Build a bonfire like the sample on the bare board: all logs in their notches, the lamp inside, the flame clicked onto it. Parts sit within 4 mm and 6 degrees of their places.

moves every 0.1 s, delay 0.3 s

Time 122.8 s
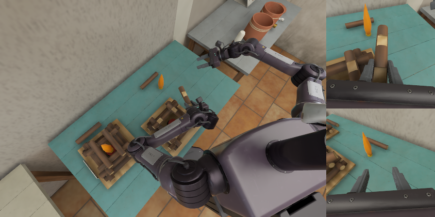C567 R566693407420560503504500600052e674636346 L551703343471565571592500538029e489676274

B485492569
B487493564
B488494556
B490495547
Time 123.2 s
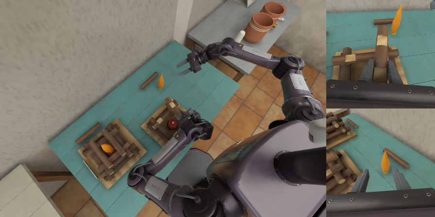C567 R536693392422561485481500598052e655636358 L536703327456565562581500558029e492676244

B492496538
B494498528
B496499516
hold
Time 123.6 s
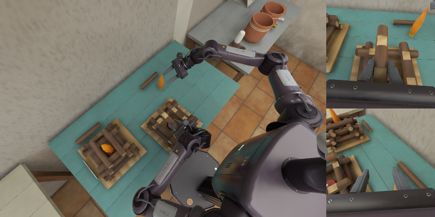C567 R517693378425560472465500594052e639636364 L528703313446565554570500571029e499676223

hold
L501511500 B500500500
L502523500
L501528500
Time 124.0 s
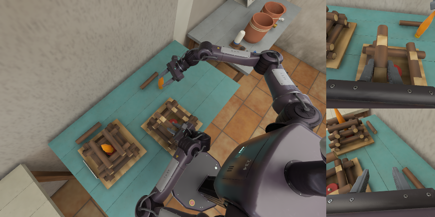C567 R513693373427561469461500592052e634636365 L526703309444565552567500574029e501676217

L500529499
L500522498
L500512498
L501505498
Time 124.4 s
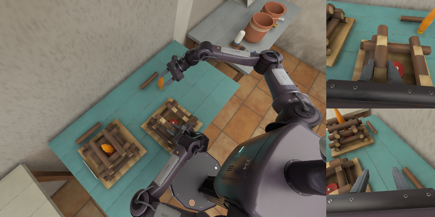C567 R513693373427560469461500592052e634636365 L527714310443564552567500574029e497671222

L500501499500501500523
L500500499
L500500498500500500500
hold
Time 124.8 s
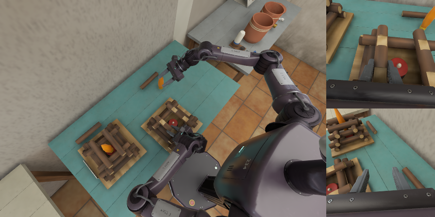C567 R513693373427560469461500592052e634636365 L527719310444565552567500574029e495667226

hold
L500499499
hold
hold
